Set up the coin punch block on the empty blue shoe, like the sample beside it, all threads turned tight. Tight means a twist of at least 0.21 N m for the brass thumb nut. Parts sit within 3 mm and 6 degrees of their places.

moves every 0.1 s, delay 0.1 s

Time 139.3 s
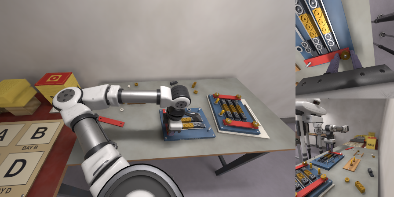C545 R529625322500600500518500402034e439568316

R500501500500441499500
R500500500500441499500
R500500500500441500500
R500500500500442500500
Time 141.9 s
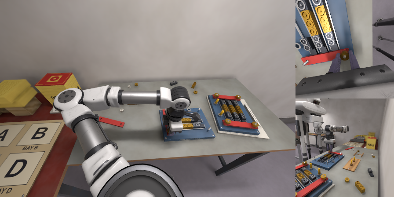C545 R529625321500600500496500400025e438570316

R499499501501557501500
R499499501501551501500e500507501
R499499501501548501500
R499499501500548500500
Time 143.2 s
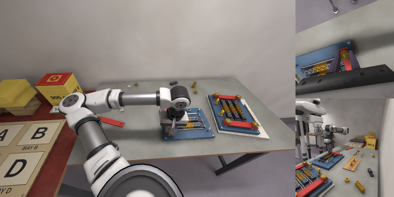C545 R529625322500600500400500504027e439575317

R499500500500523500500
R499500500500542501500
R499500500500536501500
hold
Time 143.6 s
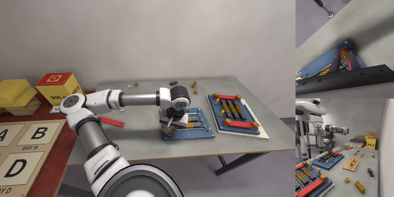C545 R530625322500600500409500541026e439576317

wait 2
R499500500500501500510
R498500500500501500509
hold
R498500500500501501500
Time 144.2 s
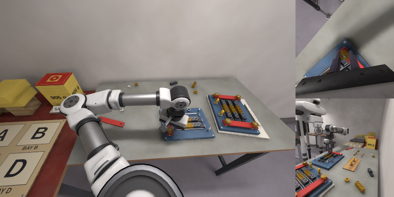C545 R530625322500600500410500543026e439576317

hold
R501500500
hold
hold
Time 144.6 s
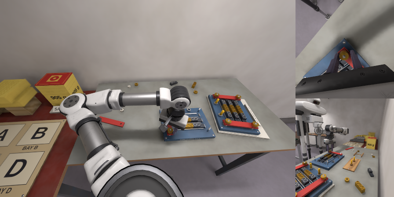C545 R529625322500600500410500544034e439576317

hold
R500488500
R497476501
R482473510500496500500e485474484
R465479520500491500500e470477469
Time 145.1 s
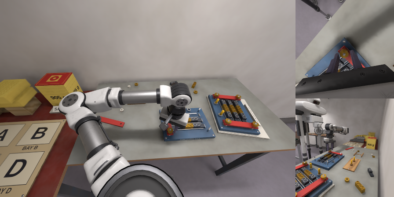C545 R529619322500600500410500544034e437571315

R451488529500486500500
R445496532500483500500
R442500534500481500500
R442500534500480500500
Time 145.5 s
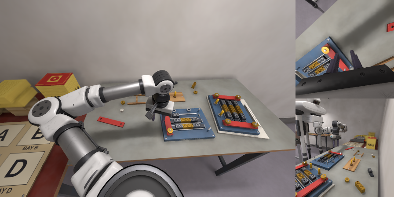C545 R509615334500600500403500525034e423570298

R442499534500479500500
R442500534500479500500
R442500535500479500500
R443501535500480501500
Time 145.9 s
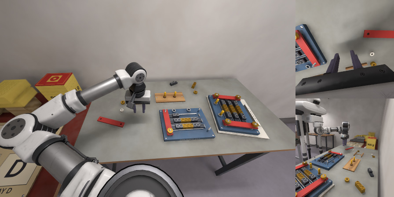C545 R485615348501600500400501496034e417571287

R447510532500482501500
R453520528501485501500
R468527520501489500500
R483527511501492500500
